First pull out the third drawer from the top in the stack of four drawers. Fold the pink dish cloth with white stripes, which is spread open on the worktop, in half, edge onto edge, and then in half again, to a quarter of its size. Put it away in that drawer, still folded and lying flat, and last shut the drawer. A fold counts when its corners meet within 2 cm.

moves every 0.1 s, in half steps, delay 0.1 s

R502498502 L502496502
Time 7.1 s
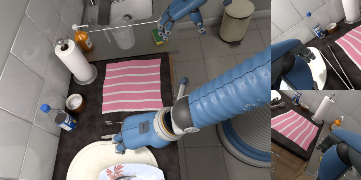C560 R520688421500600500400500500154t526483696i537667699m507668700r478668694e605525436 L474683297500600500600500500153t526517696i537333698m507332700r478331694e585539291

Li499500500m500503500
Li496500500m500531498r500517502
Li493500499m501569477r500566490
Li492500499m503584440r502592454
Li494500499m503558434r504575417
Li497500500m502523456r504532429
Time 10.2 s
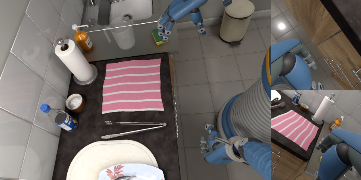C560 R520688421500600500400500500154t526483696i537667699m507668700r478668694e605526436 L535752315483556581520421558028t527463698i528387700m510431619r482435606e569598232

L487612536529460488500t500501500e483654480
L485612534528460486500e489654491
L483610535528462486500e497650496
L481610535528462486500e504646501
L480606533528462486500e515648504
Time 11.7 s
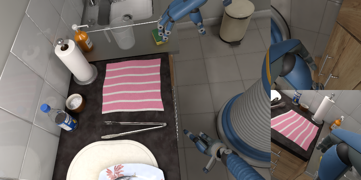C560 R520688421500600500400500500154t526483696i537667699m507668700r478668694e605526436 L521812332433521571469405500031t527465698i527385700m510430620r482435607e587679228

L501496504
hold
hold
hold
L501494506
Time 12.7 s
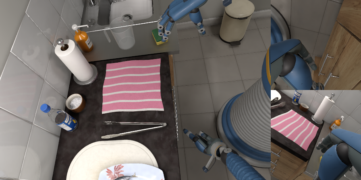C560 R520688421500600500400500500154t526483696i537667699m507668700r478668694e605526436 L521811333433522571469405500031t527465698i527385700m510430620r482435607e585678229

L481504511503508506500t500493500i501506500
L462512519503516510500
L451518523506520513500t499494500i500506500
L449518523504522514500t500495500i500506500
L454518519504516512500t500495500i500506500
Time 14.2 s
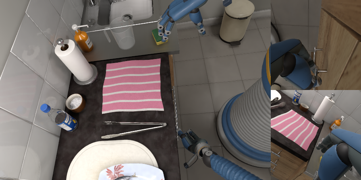C560 R520688421500600500400500500154t526483696i537667699m507668700r478668694e605526436 L504816342445512583479402500000t526441698i529405700m510430620r482435607e597700238

Lt500499500
Lt501493497i502510497m500500498r500500498
Lt502481493i504521493m500501495r500500495
Lt503471488i505531488m500501495
L502496500m500500495r500500495
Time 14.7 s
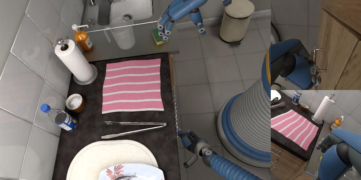C560 R520688421500600500400500500154t526483696i537667699m507668700r478668694e605526436 L504816342445512583479402500000t527437697i530407700m510431616r482435603e597700239

Lm500500495r500500495
L506496499m500500495r500500495
L528496500m500500495r500499496
L563496499m500500495r500499496
L601496500m500500495r500499496
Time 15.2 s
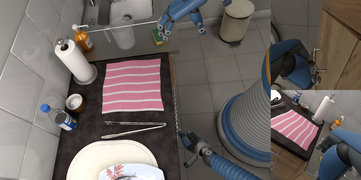C560 R520688421500600500400500500154t526483696i537667699m507668700r478668694e605526436 L505816342444512582479402500000t527437697i529407700m511430609r482434596e597699237

L635498499500502500500m500500495r500499496
L649496499
L643496498t504472489m500498497r499498498
L639496499
L639496497
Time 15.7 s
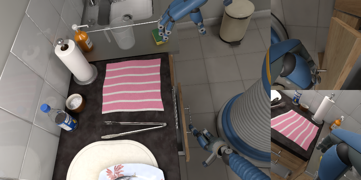C560 R521688421500600500400500500154t526483696i537667699m507668700r478668694e605526436 L533816342444512582480402501000t526437697i530407700m511429602r481432591e605695227

L641496498e565506463
L643496496e564506467
L643496496e567508470
L643498496e571510472
L639498497
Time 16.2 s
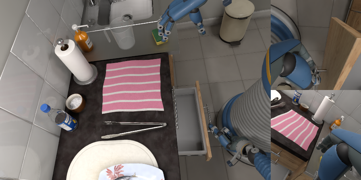C560 R520688421500600500400500500154t526483696i537667699m507668700r478668694e605526436 L563816342444512582479402501000t526437697i530408700m511428602r481432591e616696220

L631496496
L608496495
L582496495
L550496495
hold
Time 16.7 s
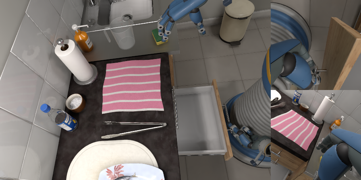C560 R521688421500600500400500500154t526483696i537667699m507668700r478668694e604526436 L586816342444512582479402500000t526437697i529407700m511428602r481432590e627698217

hold
hold
hold
Ri499500500m500494500r500499500
Ri496500500m500463495r500476502
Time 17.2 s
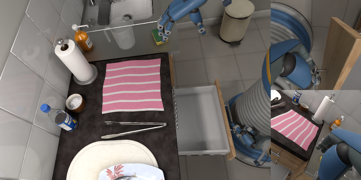C560 R520688421500600500400500500154t526483696i537667699m507668700r478668694e604526436 L588816342445512582479402500000t526437697i530407700m511428602r481432591e628698217

Ri492500499m501420467r500432487
Ri491500499m503421438r503404443
Rm504453435r504430418
Rm502483463r503473434
Rm501495488r501497476
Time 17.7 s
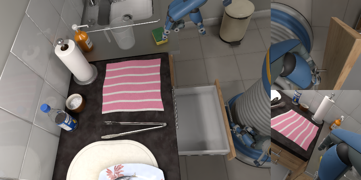C560 R520688421500600500400500500112t526482696i527667697m510574631r481564623e605526436 L588816342445512582479402500000t526437697i529407700m511428602r481432590e628698217

Rm500498492r500501492
hold
hold
hold
hold
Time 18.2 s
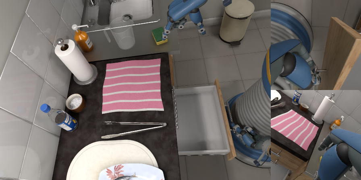C560 R520688421500600500400500500111t526482696i527667697m510570620r481565607e604526436 L588816342445512582479402500000t526437697i529407700m511428602r481432590e628698217

hold
hold
L500498502
hold
hold
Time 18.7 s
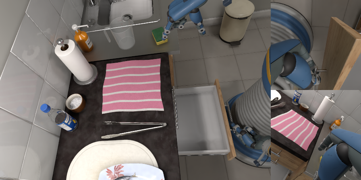C560 R520688421500600500400500500111t526482696i527667697m510570620r481565607e604526436 L588816342445512582479402500000t526437697i530408700m511428602r481432591e628698217

L502496500
Rt500501500i500495501 Lt505473489i505527489m500500499r500499499
R496498501t500509502i500484502 Lt502487496i502514496
R488498498498500500500t500515502i500482502 Lt500501500i500501500m500500501r500501500
R481498495498500498500t500513501i500486500 Lt500502500i500499500m500500501r500501501
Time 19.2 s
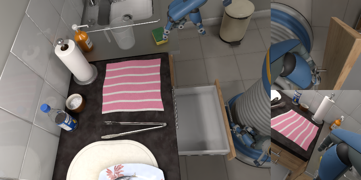C560 R520688421500600500400500500100t526487697i527654700m510570620r481565607e604526436 L588816342445512582479402500000t526437697i529407700m511428601r481431590e628698217

R479498493i500488500 Lt500503500i500498500
R477498493498500498500t500503500i500488500 L514498484t500503500i499497499
R479498493496500501500i500487500 L532496457t501511500i499491499m500500503r500502504
R477498495496500501500t500504498i500488500 L548484439500502500500t501514500i498486499m500498506r500502508
R479498495496500501500t500510500i500488500 L554464438498504502500i499491501m500500508r501501509
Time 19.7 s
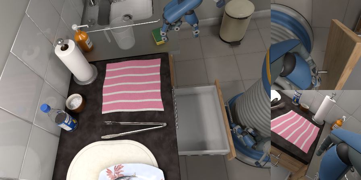C560 R514688419502600498400502500077t526499698i527633700m510570620r481565607e601528436 L591816338445512582479402500006t526446697i529399699m511428604r481433593e633695213

R479500495t500512500i500488500 L543430464497510505500t500506501i500498501m500505509r501501509
R479500495498500500500t500512500i500488500 L532394496493516509500m500504508r500501507
R479502495498500500500t500511500i500488500 L511372521491520511500m500502506r500501505e460424461
R479500497496500501500t500511500i501489500 L495374533490524514500e457430470
R483500496t500511500i501490500 L479382537488528516500m500499503e458436476
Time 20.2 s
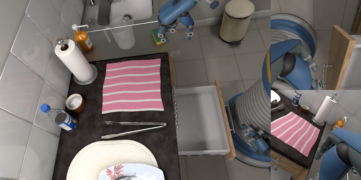C560 R509689417503600496400503500050t527517698i527614700m510570620r481565607e597530436 L599798332453515587483402508016t526455698i528394700m511432616r481435606e628679203

R485498496496500501500t500511500i500495500 L463388540487530520500e455442484
R485500496t500512500i500496500 L449394539485532520500m499498502e448444491
R485500496498502498500t500513500 L439400537483532523500e443446496
R485502496t500514500 L424400537481536525500m500499501e437444501
R483502494t500506499i500494499m500500499r500500499 L412398537478538527500e434444505
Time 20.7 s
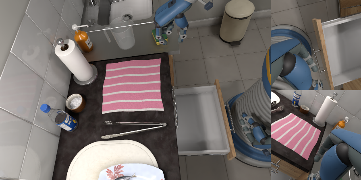C560 R505690415504600495400504500027t527536698i528606700m510570620r481565607e595532435 L591775340471523593500403525017t526455698i528394700m510430619r482435606e616665201

R481502495496500501500t500503500i500499500m501500500 L400394534474542530500r500500501e438444507
R479502495496500501500t500504499i500496499m500500499 L393390531472544532500e443448510
R479502495t501514497i502489497m500500496r500500496 L397392527472542532500e449452511
R483504494498500500500t500501500i500499500m499500500r501500500 L404398522476538530500e443444514
R485502494498500500500t500505499i500497499m500500498r500500498 L411404517476536528500e436436519
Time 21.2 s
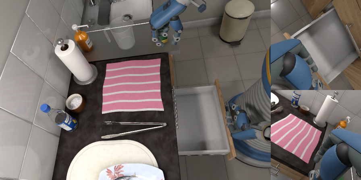C560 R500691414505600493400505501009t527549696i529596698m511570617r481565604e591534435 L570753346494540591531414540017t526455698i528394700m511430619r482435607e602653203

R485502496496500501500t499495502i498509502m500500503r500500502 L413402510476534528500
R483502496i499507501 L412396508476536528500
R481504497496500501500m499500502r500500502 L410390505474536530500
R481504497 L408384503472538530500e445394528
R483506494498500498500e479514497 L405378497470540530500e454392529
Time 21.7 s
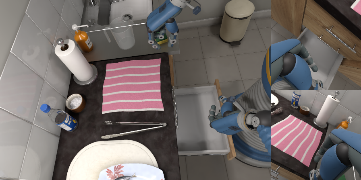C560 R496692412506599491400506500018t526544698i528605699m510570620r482565606e588537436 L550733346508558581559432543017t526455698i528394700m511430619r482435607e589633208

R481504495e475520495 L402370494468540531500e462388530
R481506493496502499500i500501501e473524496 L398368490466542531500e468386533
R479508495 L397368488466542531500e473390536
R479508495i501500500m499500500 L393376487464544529500e473398540
R481508495498500500500 L389388485464542529500e472410546
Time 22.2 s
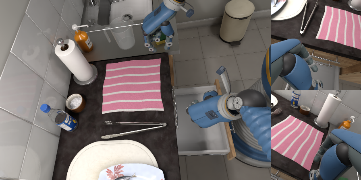C560 R491694410507599489400507501019t526544698i529606700m510570620r482565606e584540435 L528706342515579560584458533017t526455698i528394700m511430619r482435607e582608214

R481508495496500501500 L381408488463542527500e465426553
R481508495m499500500 L372434492461542528500e453446565
R479508495496500501500 L365468499461540526500
R481508495i500501500 L364502507465536523500
R483508496 L378526511471528520500
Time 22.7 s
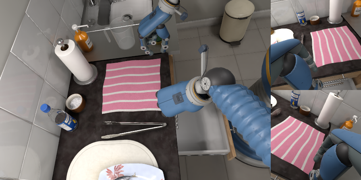C560 R486697408508599487400508501018t526544698i530605700m509570620r482565606e580543435 L500692338515595529598482510017t526455698i529394700m511430619r482435607e572595229

R485506496498500500500i500501500 L407534511478520517500
R489504495i501501500m499500500 L441524508486512514500
L472512504
Ri501501500
hold
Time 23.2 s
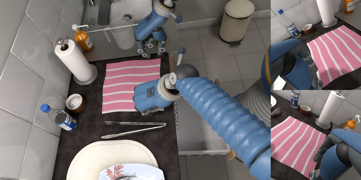C560 R483699407509599486400509500018t526544698i531605700m508570620r482565606e578545435 L482698339511599513599489498017t526455698i528394700m511430619r482435607e565595239

Rm499500500
hold
hold
hold
R503496504i501500500m499499500 L502498502
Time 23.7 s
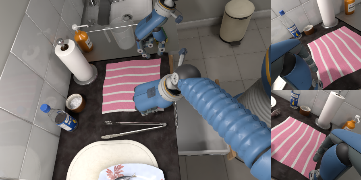C560 R483699407508599486400508500019t526544698i532605700m507571620r482565606e578545435 L482698339509599514600491499017t526455698i529394700m511430619r482435607e566595238

R505494503 L504498501
Rm498500500
hold
hold
Ri500501500 Lt499509500i504506499
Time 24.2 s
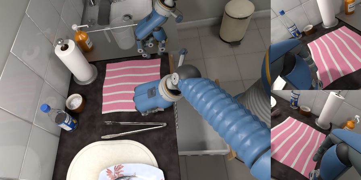C560 R483698407508599486400508500018t526544698i534605700m506570620r482565606e578545436 L483698339509599514600491499017t526455698i528394700m511430619r482435607e566595238

Rm499500499 Lt498517500i504506501
Ri501501500m498500499 Li503506501
Li503506500
Rm498500500 Li503508500
Ri500501500 Li503508499
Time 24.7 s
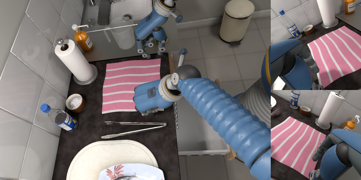C560 R483698407508599486400508500018t526544698i536605700m504570619r482565606e578545435 L483699339509599514600491499029t524472698i534403701m511430620r482435607e566595238

Li502506499
hold
hold
hold
hold
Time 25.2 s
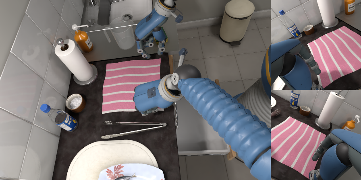C560 R483698407508599486400508500019t526544698i536606700m504570619r482565606e578545435 L483699339509599514600491499026t524472698i537410700m511430620r482435607e566595238

hold
hold
Rt498484499i508494500m501500500
Ri506494500m502500500
Rt499488500i503494500m503500500
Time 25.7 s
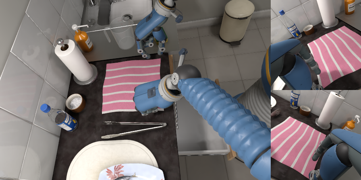C560 R483698407508599486400508500025t525535698i541603700m504570619r482565606e578545436 L483699339509599514600491499026t524472698i537410700m511430620r482435607e566595238

Ri500494500m503500500
Ri499494500
Ri498494500m502500500
Ri498494500
Ri498496500m501500500
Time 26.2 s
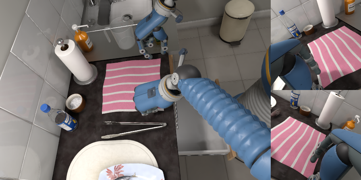C560 R483698407508599486400508500028t524528698i541593700m508570619r482565606e578545436 L483699339509599514600491499026t524472698i537410700m511430620r482435607e566595238

Rm501500500
Ri498499500
hold
Rm501500500
Ri499500500
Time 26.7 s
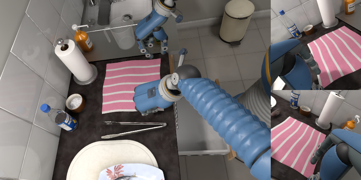C560 R483698407508599486400508500026t524528698i538590700m509570619r482565606e578545435 L483699339509599514600491499026t524472698i537410700m511430620r482435607e566595238

hold
hold
hold
hold
hold
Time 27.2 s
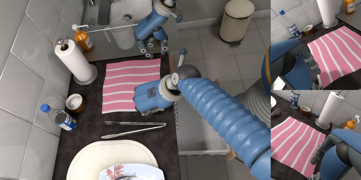C560 R483698407508599486400508500026t524528698i537590700m510570619r482565606e578545435 L483699339509599514600491499026t524472698i537410700m511430620r482435607e566595238

R504520501 L502520502e487522510
R504542501498500502500 L502542502500500498500e483534510
R504552501499500504500 L503552504e482536513
R501544504 L501544504e484532512
R503528504 L501528504e487524510
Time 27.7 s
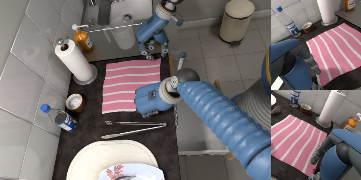C560 R483706407507599486400507500026t524528698i537590700m510570619r482565606e574550439 L482706339510599514599490499026t524472698i537410700m511430620r482435607e564599239

R505520503 L504522501
R504510501 L504512499
R502504500
hold
hold
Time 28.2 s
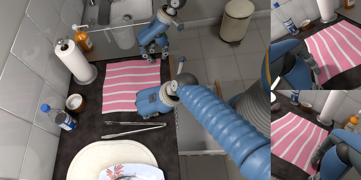C560 R483709407506599486400506500026t524528698i537590700m510570619r482565606e572552440 L482710339510599514600490499026t524472698i537410700m511430620r482435607e563601239

R502498502
hold
R502500502 L502500502
R502504502 L502502502
L502502502
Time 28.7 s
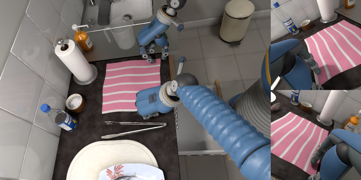C560 R483710407506599486400507500026t524528698i537590700m510570619r482565606e571552440 L482710339510599514600490499026t524472698i537410700m511430620r482435607e563602240

hold
hold
hold
R502500502 L502500502
R502504502 L502504502
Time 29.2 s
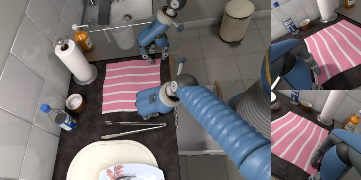C560 R483710407506599486400507500026t524528698i537590700m510570619r482565606e571553440 L482711339510599514600490499026t524472698i537410700m511430620r482435607e563602240

L502506502
R502502502
Ri499501500 Li501499501
Li501498501
Li501497501
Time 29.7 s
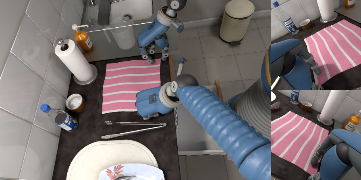C560 R483711407506599486400506500026t524528698i537589700m510570619r482565606e570553441 L482711339509599514600491499025t524472698i537411700m511430620r482435607e563602240

Ri500502500 L506502501i501496501
R510500503 L512502502i500495501
R521502503i501502500 L521502503i500494501
R533502501 L533502503i499495501
R543502502i501499500 L545502502i499498501
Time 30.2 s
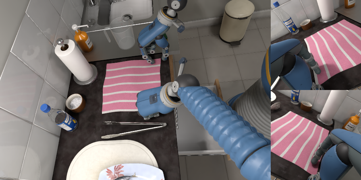C560 R485711407506599486400506500027t524528698i537591700m510570619r482565606e571552442 L484711339509599514600491499028t524472698i537407700m511430620r482435607e563602239

R547502502i501497501 L551504501i499504500
R549502503500500500500i500494500 L550506499i499508499e505510489
R543504502501500506500i499494499 L544506500499500508500i500510498
R535506501500500516500i498496498 L536508501499502520500i501509497
R527506502499500524500i498503500 L528508500498502529500i502501499
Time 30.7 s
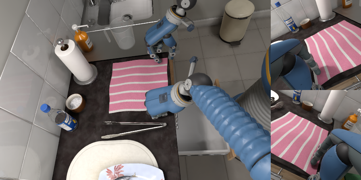C560 R493711407502599486400502501024t524528698i537586699m510570619r482565606e573550446 L493711339505599514600495500024t524472698i536415699m511430620r482435607e566603234

R521506503500500530500i498506501 L523506503499502533500i502494501
R519508503499500535500i499506501 L519506503499500535500i501494501
R516510502499500535500i501506501 L517508504499500536500i499492501
R516510500499500535500i503506501 L516510502501500536500i498491502e498564488
R514510500499500533500i503503501 L516510502501500534500i498491502
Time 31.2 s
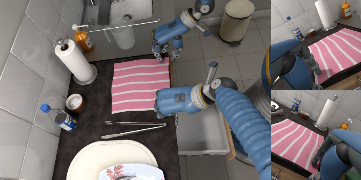C560 R496713408477596487403476501027t524528698i536592700m510570619r482565606e567559455 L495713339478596514597523499026t524472698i537410699m511430620r482435607e567612230

R512506500499500522500i502499500 L512506502501500522500i498498501
Ri500496500 Li500504500
Ri499495499 Li501507499
Ri498496499
Ri498494498 Li501508498
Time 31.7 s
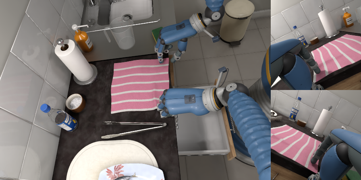C560 R496713407464592486407464501027t524528698i538592700m510570619r482565606e563564455 L496713339465592514593536500027t524472698i537408701m511430620r482435607e567618230

Ri498493498 Li501509497
Ri499493498 Li501509497
Ri500496498
Ri501499499 Li499501499
Ri502503501 Li498496501
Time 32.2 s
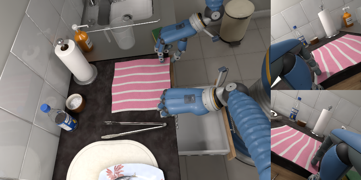C560 R496713407464592486407464501024t524528698i536586698m510570619r482565606e563564456 L496713339465593514594535499023t524472698i538415698m511430620r482435607e567617230

Rt502506500i502506502 Lt502494500i497492502
R506502499t502511500i493503502 L506502499498500500500t502488500i493496502
R508502499500500502500t501511500i492500501 L508502501498500502500t502488500i494499501
R512502498501500506500t501509500i495497500 L512504502499500506500t501490500i496503500
R516504502499500510500t500508500i499494500 L516504502499500508500t501498500
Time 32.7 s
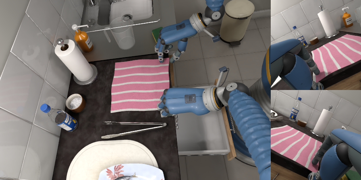C560 R497713407464592486407463501016t526539698i530591701m510570619r482565606e563565455 L497713340464592514593536499017t526463698i530409701m511430620r482435607e567618230

R521506503500500512500t500502500i500493500 L520506501499500510500t502484497i502513496m500500498r500500497
R525508503500500512500t500504500i500495499 L522506501500500512500t503474494i504523492m500501495r500500495
R524510501500500514500t501510499i502489497m500500498r500500498 L522508501500498514500t502478495m500501495r500500495
R526510498500500516500t501511498i502490497m500500496r500500497 L522512501500498516500t501487497i501510496m500500495r500500495
R526512498501500518500t500511498i501491497m500500495r500500496 L521514503499498518500t500495499i500502500m500500495r500500495
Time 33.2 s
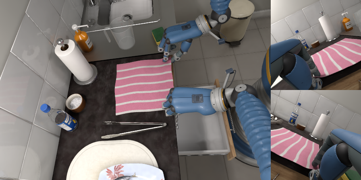C560 R500713407454588486412453501001t527549698i531581700m510570618r482565605e559572454 L500713340455588515589546499000t528448696i532423697m511430615r482435602e566624230

R526516498501500520500t500507499i501492498r500501496 L525516503499500520500t500499500i500499501r500499497e493552511
R528518498501500524500m501500497 L527518502499500524500t500501501i500499502m500500499r500499500
R530520500500500528500t500503500i501495499 L529520502498500529500t500501501i500501501m500500502r500500502
R530522500500500530500m501500500 L527522502499500533500t500499500i500504499r500500502
R526524500501500532500m500500501 L523522503499500533500t500497500i501507498m500500502r500500502
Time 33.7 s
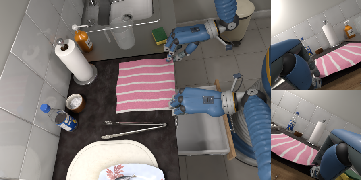C560 R504714406438577486422437501000t527556697i531582700m511570613r482566601e551588448 L504714340438577515578563499000t527448697i531415701m511430612r482434599e564636233

R520522501500500526500t500502500r500499501 L518520501499500524500i501509497
Rt500504499i501493498 Lm500500501
R504510501t500505499i501493498m500500499r500500499 L506510501i502511497
R500502502t500504499i500495498r500500499 L504506501t500499500
R500500502m499500500 L504504501i502511497
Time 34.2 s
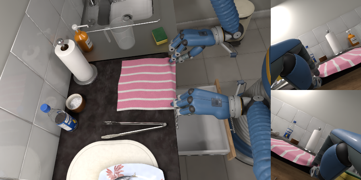C560 R507715406427567486433426501000t527555698i531580699m511570613r482565601e547601445 L506715340427567515568574500000t527445697i530413701m511430613r482434601e564642236

R500498502m500500501r500500501 L502504502t500499500i502511497
R502498502m500500501 Li501510497
L504504501
hold
Lt499498500i501507498
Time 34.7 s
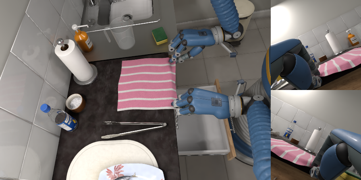C560 R507715406427567486432427501000t526553698i531578699m511570614r482565601e547600445 L506714340428568515568573500000t527445697i531419700m511430614r482434601e564641236

R502498502 Lt500496499i501507497
Lt500494499i501508498m500500499
Lt500493498i501508497r500500499
Lt500492498i501508497
Lt501492498i502510497m500500499
